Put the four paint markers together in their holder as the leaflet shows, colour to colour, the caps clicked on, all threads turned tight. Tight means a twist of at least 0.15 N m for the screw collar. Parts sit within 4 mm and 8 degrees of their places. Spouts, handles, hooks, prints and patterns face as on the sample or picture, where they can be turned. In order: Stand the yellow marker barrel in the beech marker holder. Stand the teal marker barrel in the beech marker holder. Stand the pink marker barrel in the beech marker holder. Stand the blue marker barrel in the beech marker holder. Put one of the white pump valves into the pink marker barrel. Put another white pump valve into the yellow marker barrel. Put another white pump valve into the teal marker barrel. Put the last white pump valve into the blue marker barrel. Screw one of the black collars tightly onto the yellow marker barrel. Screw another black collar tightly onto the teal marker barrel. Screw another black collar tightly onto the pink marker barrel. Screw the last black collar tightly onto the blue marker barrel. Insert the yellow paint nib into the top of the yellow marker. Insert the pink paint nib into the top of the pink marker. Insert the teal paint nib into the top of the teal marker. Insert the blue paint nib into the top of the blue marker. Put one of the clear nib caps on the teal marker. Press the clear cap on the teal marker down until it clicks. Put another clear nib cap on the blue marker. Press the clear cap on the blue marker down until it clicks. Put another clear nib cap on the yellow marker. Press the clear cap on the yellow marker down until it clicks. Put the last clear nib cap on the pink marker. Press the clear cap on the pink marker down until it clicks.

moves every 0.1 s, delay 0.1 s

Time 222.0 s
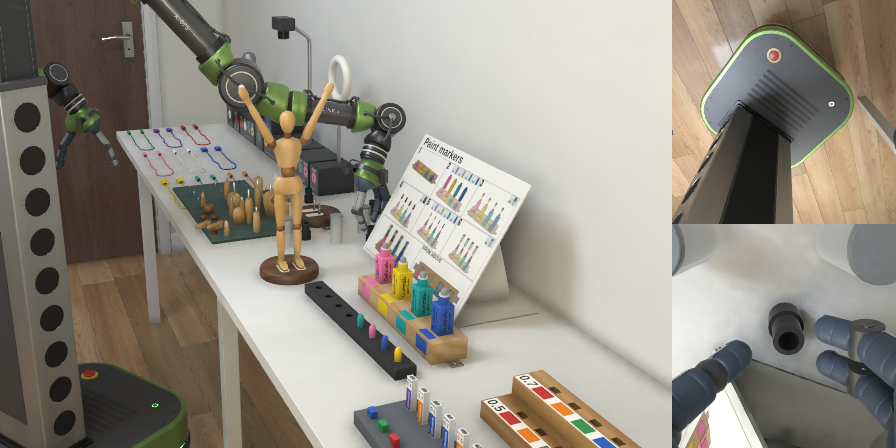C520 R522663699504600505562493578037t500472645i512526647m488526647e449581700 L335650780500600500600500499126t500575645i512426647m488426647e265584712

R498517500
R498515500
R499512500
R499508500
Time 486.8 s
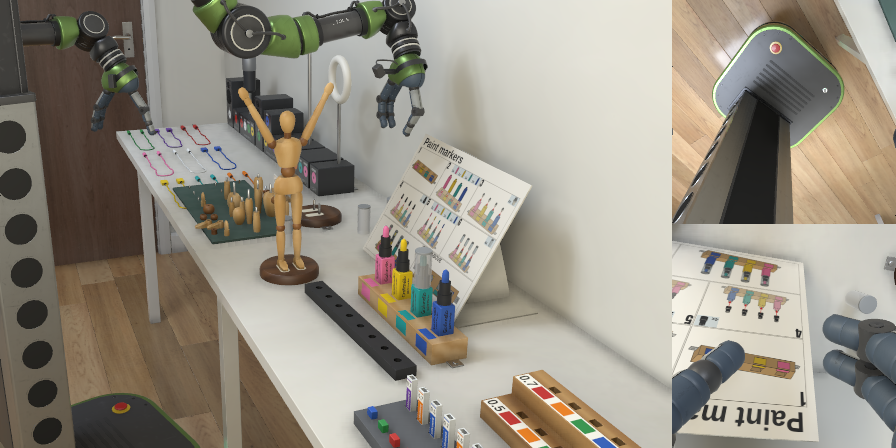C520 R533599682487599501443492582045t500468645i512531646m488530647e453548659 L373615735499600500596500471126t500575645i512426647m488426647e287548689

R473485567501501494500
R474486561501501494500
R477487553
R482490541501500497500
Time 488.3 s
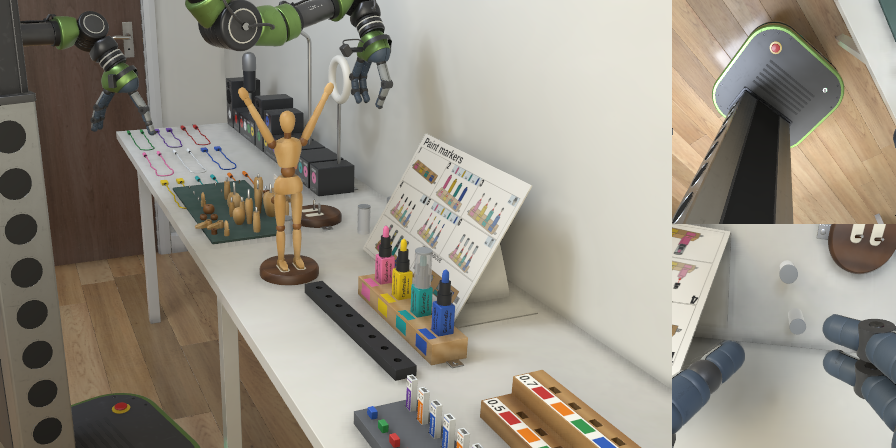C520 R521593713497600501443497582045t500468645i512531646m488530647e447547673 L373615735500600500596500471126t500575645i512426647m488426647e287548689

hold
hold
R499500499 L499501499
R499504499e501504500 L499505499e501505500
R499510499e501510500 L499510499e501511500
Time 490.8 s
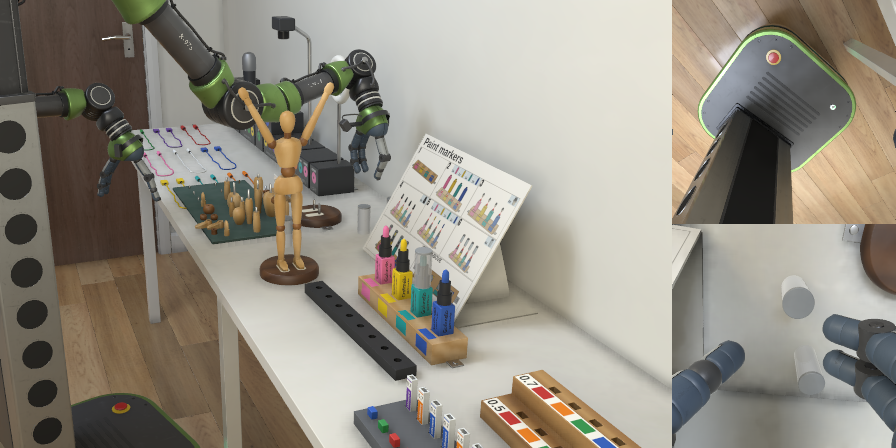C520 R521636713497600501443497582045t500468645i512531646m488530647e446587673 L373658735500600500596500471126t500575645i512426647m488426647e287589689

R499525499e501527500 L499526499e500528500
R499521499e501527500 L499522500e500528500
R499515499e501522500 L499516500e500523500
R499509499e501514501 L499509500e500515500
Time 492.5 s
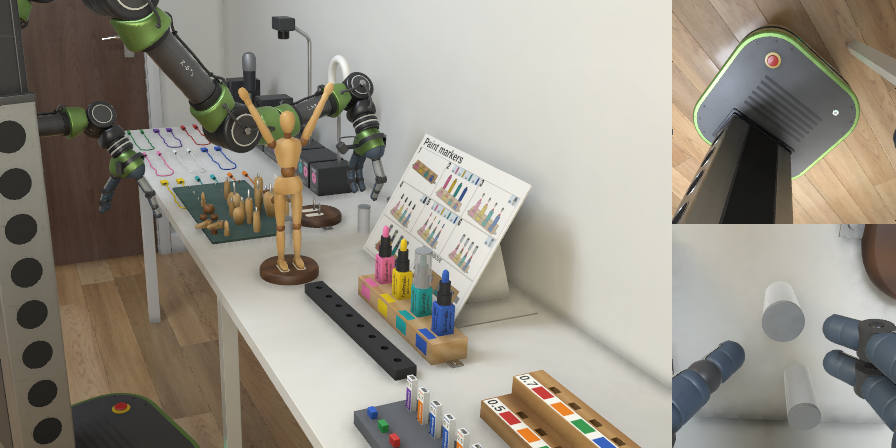C520 R520649717497600504445494583045t500468645i512531646m488530647e446600674 L373668735500600500596500471126t500575645i512426647m488426647e287601689

R499504500
hold
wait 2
R499501498500500499500
R499503497
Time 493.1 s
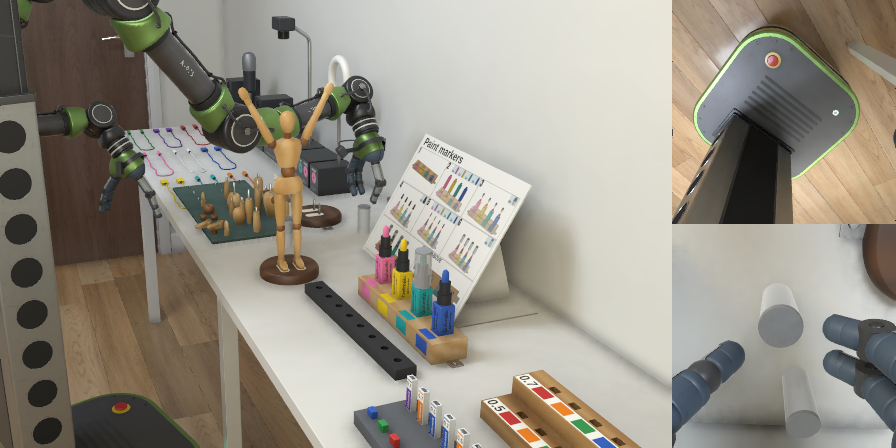C520 R520650717497600505445494583045t500468645i512531646m488530647e446600673 L373668735500600500596500471126t500575645i512426647m488426647e287601689

R499505496
R499505496
R499506497
R499506499
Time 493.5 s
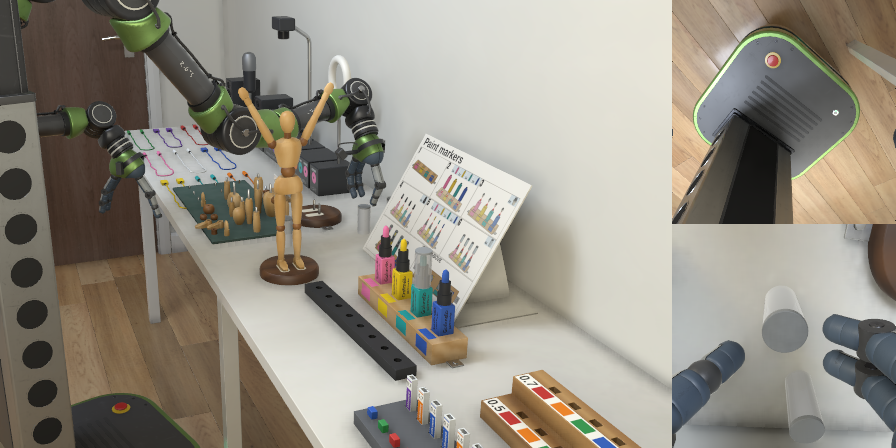C520 R520652716497600505445495583045t500468645i512531646m488530647e445601673 L373668735500600500596500471126t500575645i512426647m488426647e287601689

R499508499
R499509500
R499512499
R499513500
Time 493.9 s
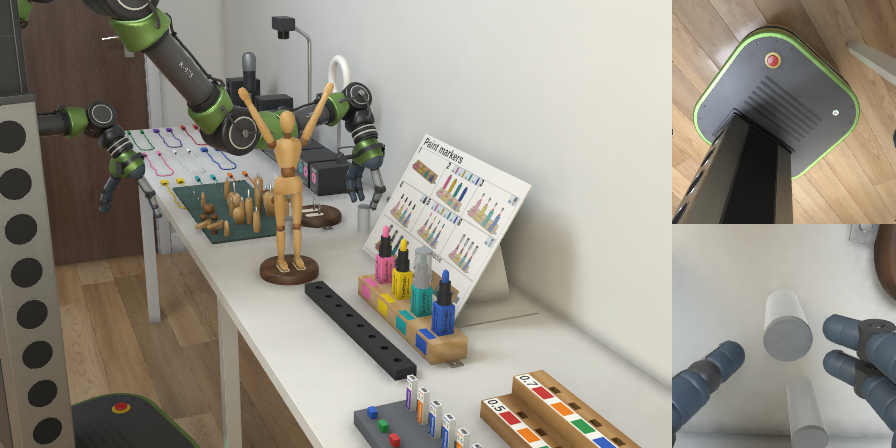C520 R519655716497600505445495583045t500468645i512531646m488530647e445601672 L373668735500600500596500471126t500575645i512426647m488426647e287601689

R499513499
R499512500
R499509499
R500507500
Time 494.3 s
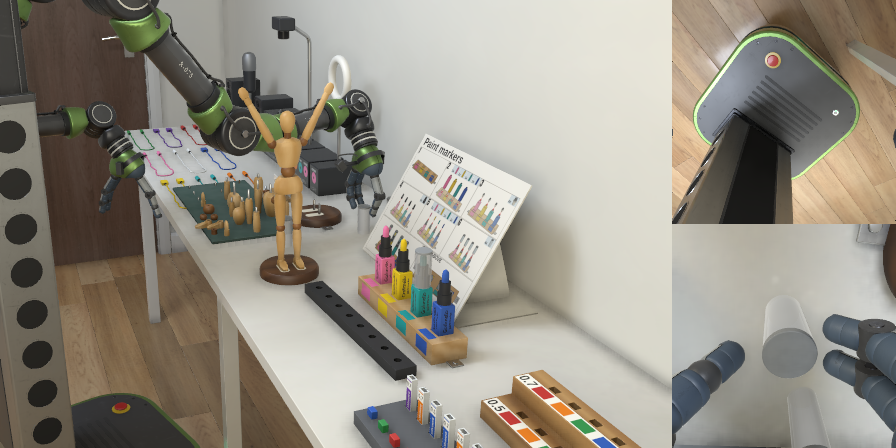C520 R519659716497600505445495583045t500468645i512531646m488530647e445601672 L373668735500600500596500471126t500575645i512426647m488426647e287601689

R500504499
hold
hold
hold
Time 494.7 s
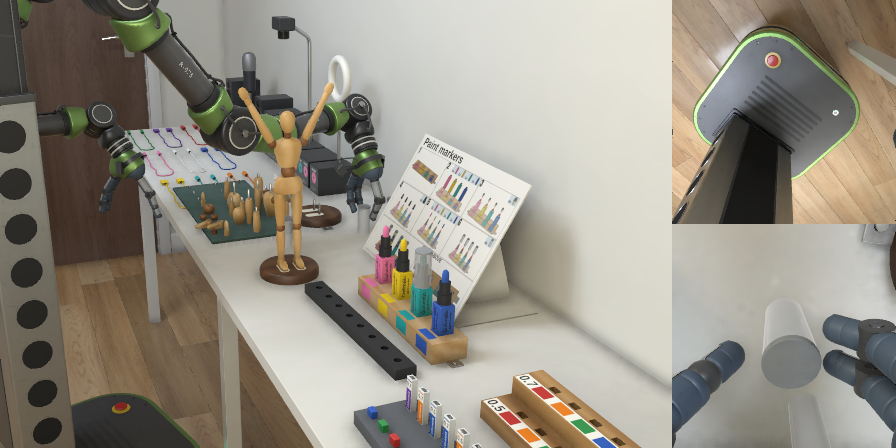C520 R519661716497600505445495583045t500468645i512531646m488530647e445601672 L373668735500600500596500471126t500575645i512426647m488426647e287601689

R499499500
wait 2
Rt500504500i500496500m500496500
Rt500511500i500489500m500488500
Rt500511500i500489500m500488500
Rt500505500i500496500m500497500
Rt500504499i500497499m500497499
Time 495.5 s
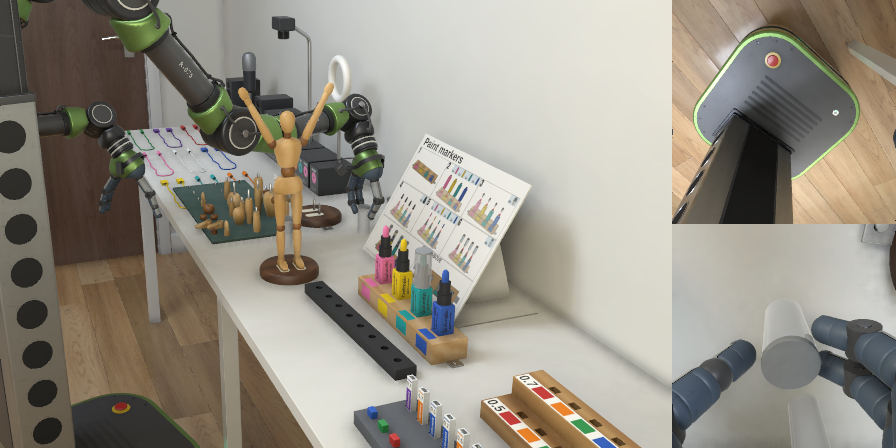C520 R519661716497600505445495583028t500477645i512522646m488522647e445601673 L373668735500600500596500471126t500575645i512426647m488426647e287601689

Rt500506498i500495499m500495498
Rt500508497i500494498m500493498
Rt500507498
Ri500494498
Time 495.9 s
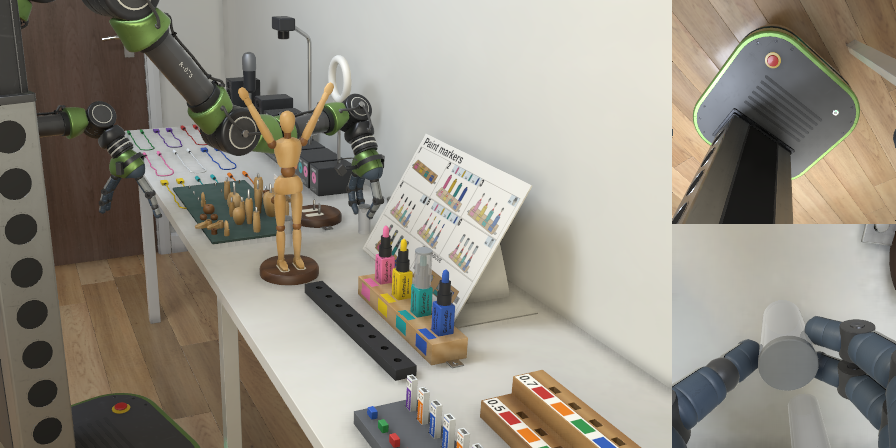C520 R519661716497600505445495583023t500480644i512520646m488520646e445601672 L373668735500600500596500471126t500575645i512426647m488426647e287601689

Ri500495499
hold
hold
R500491499499499500500
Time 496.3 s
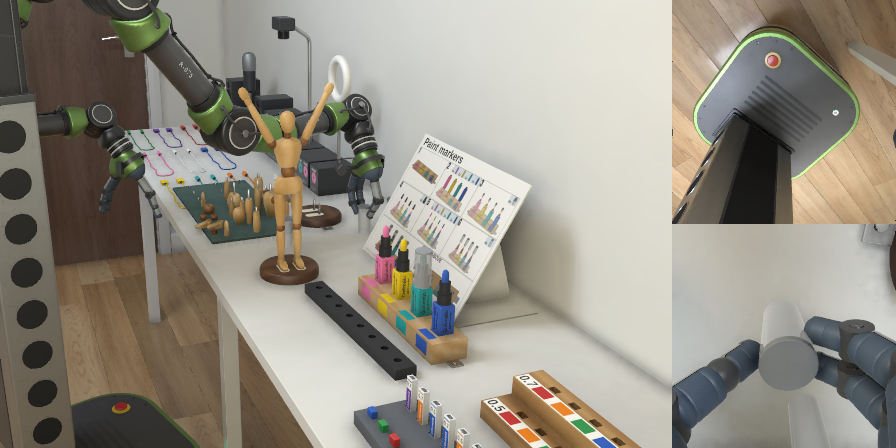C520 R519661716497600505445495583023t500480644i512520646m488519646e445601672 L373668735500600500596500471126t500575645i512426647m488426647e287601689

R502481498
R506466497498499499500
R511454496497499499500
R516443494496499499500
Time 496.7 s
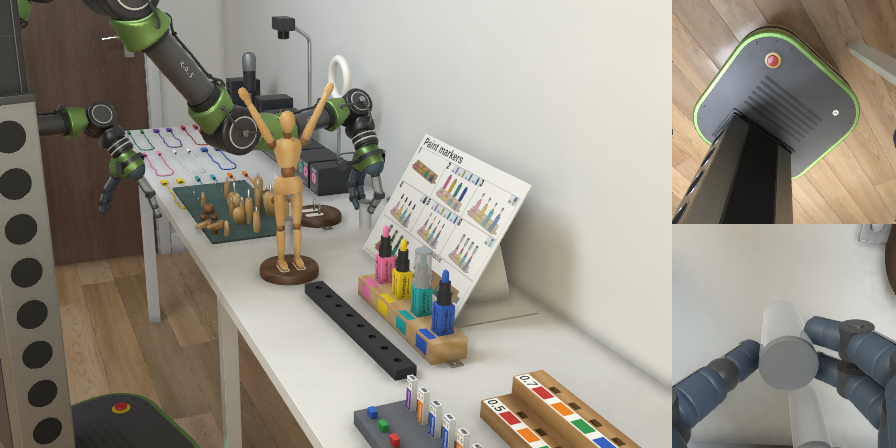C520 R520656715498600504444496583023t500480644i512520646m488519646e445600673 L373668735500600500596500471126t500575645i512426647m488426647e287601689

R520436492495499499500
R523432490495498499500
R525431488495498499500
R526431487496498500500
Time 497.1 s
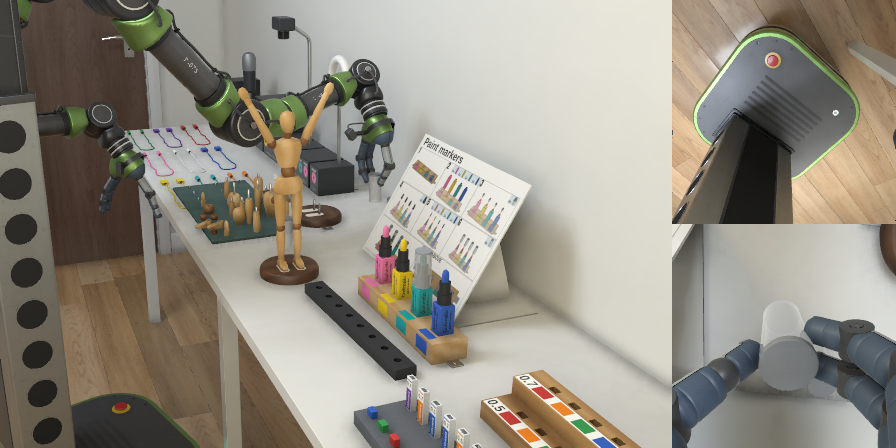C520 R526637713499600499443500582023t500480644i512520646m488519646e450596675 L373668735500600500596500471126t500575645i512426647m488426647e287601689

R526431485496498500500
R527431483496498500500
R528432481496498499500
R529434479496498499500
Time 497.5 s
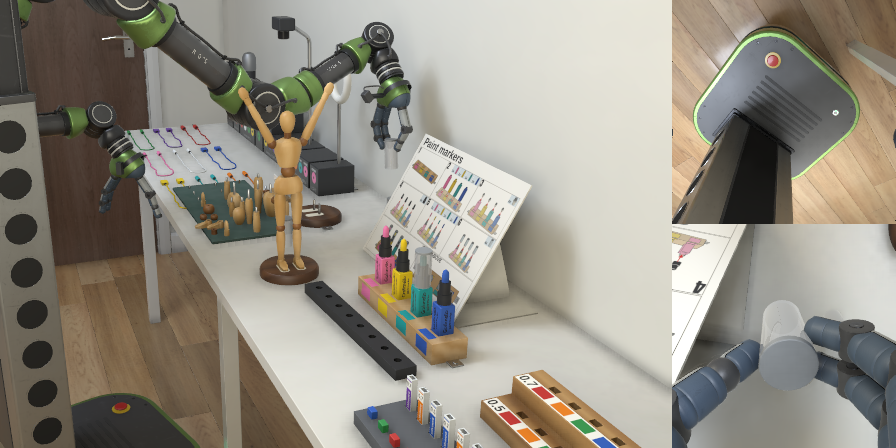C520 R535615709499600494441504580023t500480644i512520646m488519646e459587678 L373668735500600500596500471126t500575645i512426647m488426647e287601689

R530436476497498499500
R531437473497498500500
R531438470
R530440467
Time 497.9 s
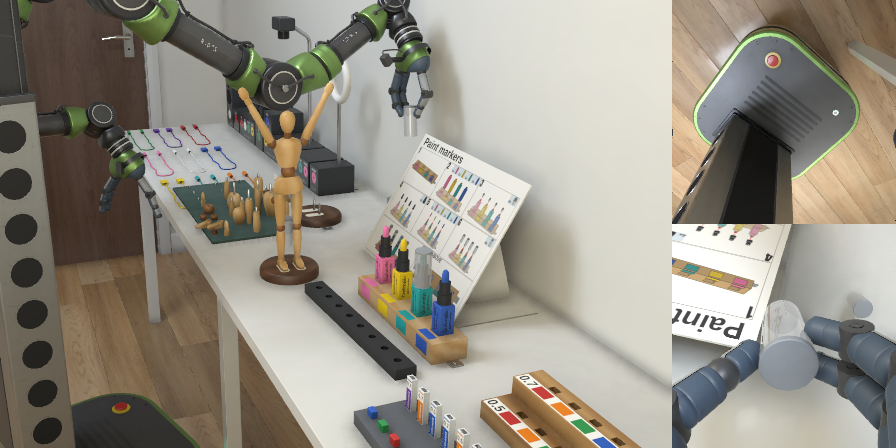C520 R545594701500600491439507579023t500480644i512520646m488519646e468576679 L373668735500600500596500471126t500575645i512426647m488426647e287601689

R530442464499500500500
R529443460499501501500
R528445457499502502500
R526449451501503503500
